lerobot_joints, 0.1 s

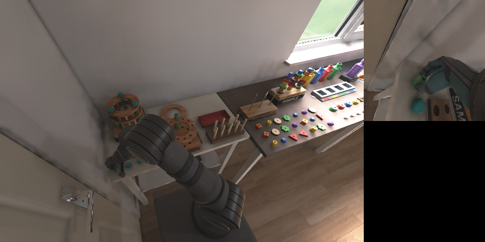R joints -45 41 -7 110 110 17 -124, 399 333 33, 0 0 -100, 50 86 0, 22, tips 13 22 104, 20 57 105, 5 56 105. Torso joints 576. Base. Camera 12 133 744, 61 -22 -76, -34 -94 0
{"j1.pos": -44.8, "j2.pos": 40.6, "j3.pos": -7.4, "j4.pos": 109.9, "j5.pos": 109.9, "j6.pos": 17.2, "j7.pos": -124.4, "grip.pos": 27, "thumb_x.pos": 13.0, "thumb_y.pos": 21.7, "thumb_z.pos": 104.2, "index_x.pos": 20.0, "index_y.pos": 57.0, "index_z.pos": 105.2, "middle_x.pos": 5.4, "middle_y.pos": 55.8, "middle_z.pos": 105.0, "t1.pos": 575.9, "forward.pos": 0.0, "left.pos": 0.0, "turn_left.pos": 0.0}

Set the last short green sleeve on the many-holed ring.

{"j1.pos": -44.8, "j2.pos": 40.6, "j3.pos": -7.4, "j4.pos": 109.9, "j5.pos": 109.9, "j6.pos": 17.2, "j7.pos": -124.4, "grip.pos": 19, "thumb_x.pos": 13.0, "thumb_y.pos": 24.6, "thumb_z.pos": 104.2, "index_x.pos": 20.0, "index_y.pos": 52.1, "index_z.pos": 105.2, "middle_x.pos": 5.4, "middle_y.pos": 51.4, "middle_z.pos": 105.0, "t1.pos": 575.9, "forward.pos": 0.1, "left.pos": 0.0, "turn_left.pos": 0.0}
